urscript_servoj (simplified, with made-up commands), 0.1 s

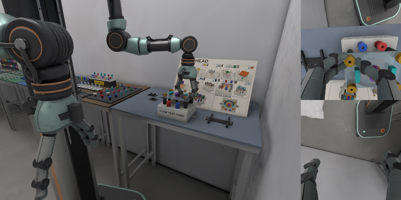R joints -44 19 125 13 -80 -79, 182 -290 137, 0 0 -100, 0 100 0, 126, tips 0 -75 146, 12 74 147, -12 74 147. L joints -2 -2 94 -2 -92 -24, 405 223 121, 0 0 -100, -92 40 0, 14, tips 0 16 145, 12 -15 145, -12 -15 146. Torso joints 945. Base. Camera 412 -512 374, -22 91 -35, 97 23 -2
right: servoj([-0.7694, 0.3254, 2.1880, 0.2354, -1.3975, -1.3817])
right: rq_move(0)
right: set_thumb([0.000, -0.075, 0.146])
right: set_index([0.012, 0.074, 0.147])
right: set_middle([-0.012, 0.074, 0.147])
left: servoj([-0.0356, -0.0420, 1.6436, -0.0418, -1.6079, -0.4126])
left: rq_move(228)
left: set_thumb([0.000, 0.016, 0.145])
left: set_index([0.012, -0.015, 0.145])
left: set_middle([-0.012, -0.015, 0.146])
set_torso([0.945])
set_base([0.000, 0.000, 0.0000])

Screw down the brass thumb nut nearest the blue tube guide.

left: servoj([-0.0329, -0.0414, 1.6423, -0.0420, -1.6097, -0.7876])
left: rq_move(255)
left: set_thumb([0.000, 0.014, 0.144])
left: set_index([0.012, -0.014, 0.144])
left: set_middle([-0.012, -0.014, 0.145])
set_base([0.000, 0.000, -0.0001])
